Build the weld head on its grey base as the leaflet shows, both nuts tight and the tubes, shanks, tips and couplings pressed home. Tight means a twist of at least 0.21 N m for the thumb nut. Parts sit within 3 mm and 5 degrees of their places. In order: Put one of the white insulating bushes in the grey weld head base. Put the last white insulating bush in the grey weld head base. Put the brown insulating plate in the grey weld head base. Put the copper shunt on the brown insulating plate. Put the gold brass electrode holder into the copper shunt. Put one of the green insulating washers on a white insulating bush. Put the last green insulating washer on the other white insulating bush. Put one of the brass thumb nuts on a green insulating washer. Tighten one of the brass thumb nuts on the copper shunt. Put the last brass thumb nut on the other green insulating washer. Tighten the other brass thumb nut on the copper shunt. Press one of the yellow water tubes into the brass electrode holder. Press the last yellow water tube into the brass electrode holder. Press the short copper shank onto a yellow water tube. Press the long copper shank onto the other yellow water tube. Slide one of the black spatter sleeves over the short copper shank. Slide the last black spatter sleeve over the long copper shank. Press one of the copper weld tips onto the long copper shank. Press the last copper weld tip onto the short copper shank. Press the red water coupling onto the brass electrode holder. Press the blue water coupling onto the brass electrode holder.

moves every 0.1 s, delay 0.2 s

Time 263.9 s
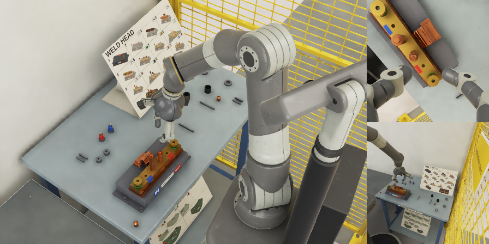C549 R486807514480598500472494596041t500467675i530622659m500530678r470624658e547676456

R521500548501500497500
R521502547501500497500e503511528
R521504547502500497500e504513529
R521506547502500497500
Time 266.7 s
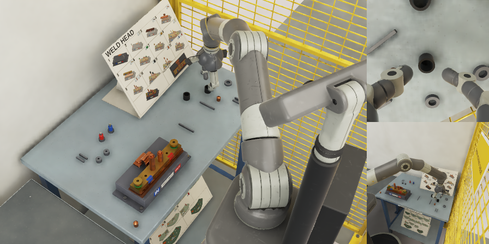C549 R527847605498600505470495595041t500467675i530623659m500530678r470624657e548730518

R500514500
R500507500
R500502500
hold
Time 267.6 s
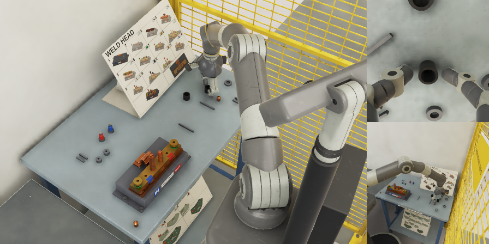C549 R527854605498600505470495595037t500469676i530622659m500528678r470624657e547734520

Rt500506500m500494500
Rt500506500m500494500
Rt500506500m500494500
Rt500501499m500498499
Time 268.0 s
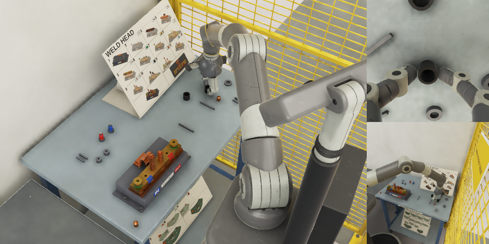C549 R527854605498600505470495595026t500474676i530622660m500523679r470624657e547734520

Rt500504498i500502498m500493497r500498502
Rt500507497i500498502m500487495r500493506
Rt500510496i500494505m500484494
Rt500510497i500491507m500485495r500492506
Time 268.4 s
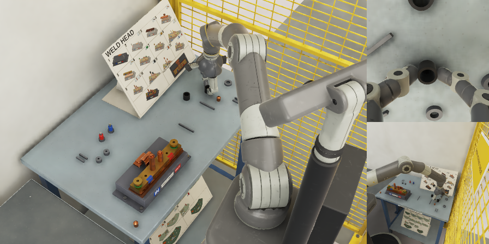C549 R527854605498600505470495595023t500475676i530621660m500521678r470623659e547734520

R500496500i500491507r500492506
R500489500i500494505r500492506
R499480498i500497502r500492505
R498472494r500492505
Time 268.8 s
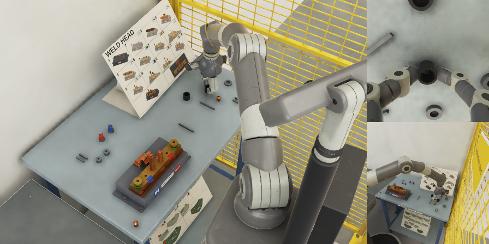C549 R527851605498600505470495595022t500476675i530610669m500521678r470613666e547732519

R495465488i500497502r500492505
R492461480r500492505
R489462472r500492505
R486465466e500462475
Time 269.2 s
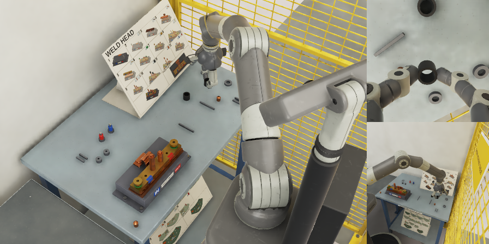C549 R525837600498600505470494595022t500476676i530607671m500521678r470604672e547720513

R484470463
R483474460
R482478458
R481481457
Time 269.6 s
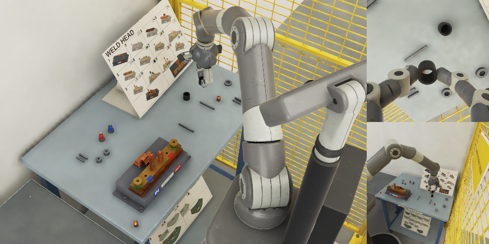C549 R518823584498600506470494595022t500476676i530606671m500521678r470598675e546703500

R481484456
R481486455
R481488454
R480490454
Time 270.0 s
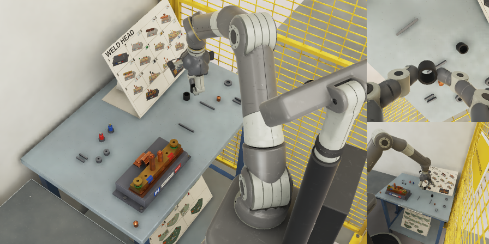C549 R510815564498600506470494595022t500476676i530606671m500521678r470598675e544691486

R480493454
R480495454
R480496454
R481497454e500489476
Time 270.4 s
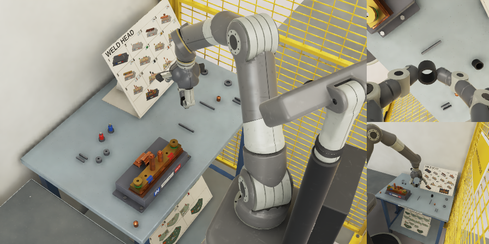C549 R501812544498600505470494595022t500476676i530606671m500521678r470598675e542683472

R481500454e500491478
R481502454e498493479
R480503453e497494480
R480505454e496495483
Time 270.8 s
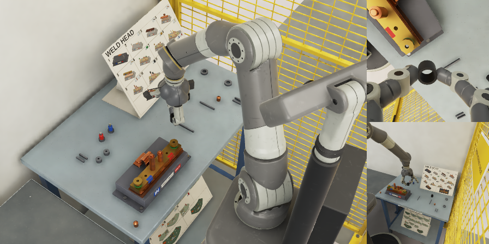C549 R492812523498600505470494595022t500476676i530606671m500521678r470598675e541679461

R482508458e495497488
R486512465
R490514477
R495514490
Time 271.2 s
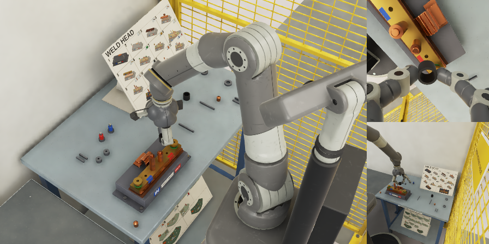C549 R484815504499600505470495595022t500476676i530606671m500521678r470598675e539677455

R499511497
R500505500
R500501500
hold
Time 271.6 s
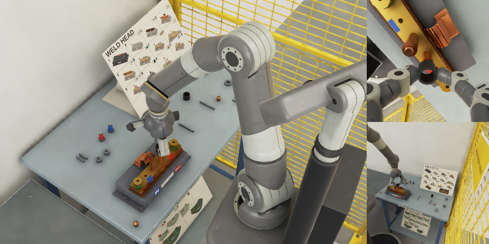C549 R483820502499600505470495595022t500476676i530606671m500521678r470598675e536678457

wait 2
R500500501501500501500
R500501501
R500501501
R500502500
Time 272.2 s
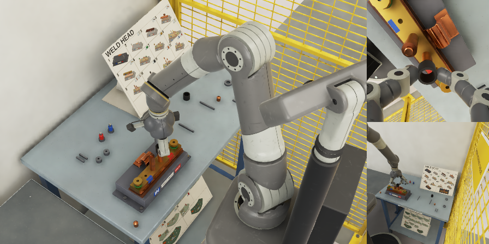C549 R482820502498600506470494595022t500476676i530606671m500521678r470598675e537678457

R500504500
R500505500
R500505500
R500506500
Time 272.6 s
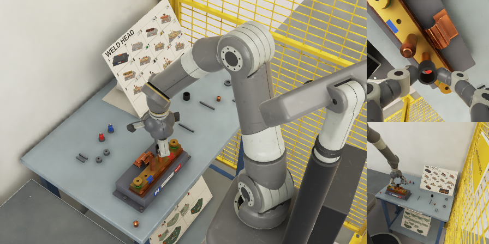C549 R482821502498600506470494595022t500476676i530606671m500521678r470598675e536678458

R501506500
R501505500
R500505500
R500505500
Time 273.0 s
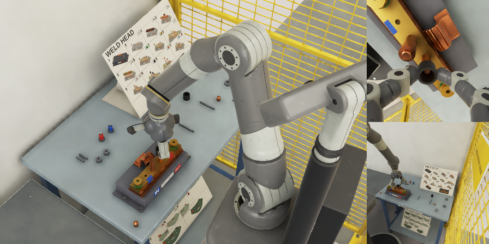C549 R482824502498600505470494595022t500476676i530606671m500521678r470598675e535679460

R500506500
R500506500
R500505500
R500505500
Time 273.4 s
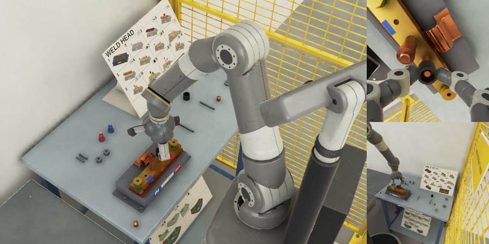C549 R483827502498600505470494595022t500476676i530606671m500521678r470598675e533680462

R500505499
R500505500
R500505500
R500505500
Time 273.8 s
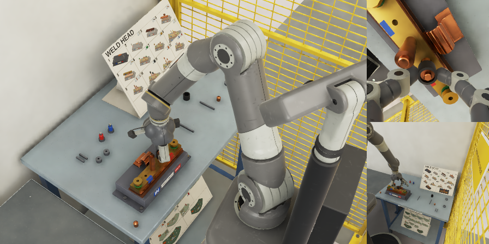C549 R482829502498600505470494595022t500476676i530606671m500521678r470598675e532681463

R500505500
R500505500
R500506500
R500505500
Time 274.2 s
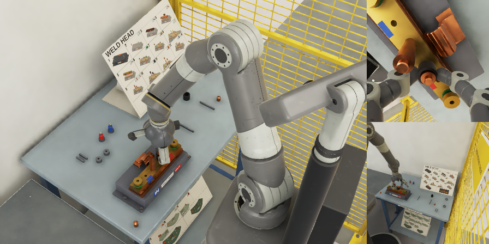C549 R482831502498600505470494595022t500476676i530606671m500521678r470598675e531682465

R500504500
R500502500
hold
hold
